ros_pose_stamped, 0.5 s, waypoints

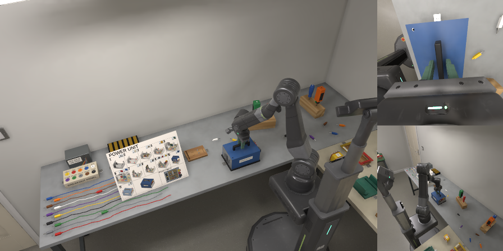R 392 200 128, 0 0 -100, 100 0 0, 29. Base. Camera -732 833 1470, 71 -20 -67, -33 -94 -8
pose: {position: {x: 0.3918, y: 0.2004, z: 0.1278}, orientation: {x: 0.706, y: 0.709, z: -0.001, w: 0.002}}
gripper: {position: 0.0295}
base: {forward: 0.0000, left: 0.0000, turn_left: 0.000}

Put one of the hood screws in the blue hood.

pose: {position: {x: 0.3919, y: 0.2002, z: 0.1359}, orientation: {x: 0.704, y: 0.710, z: 0.001, w: 0.002}}
gripper: {position: 0.0296}
base: {forward: 0.0000, left: -0.0001, turn_left: 0.000}
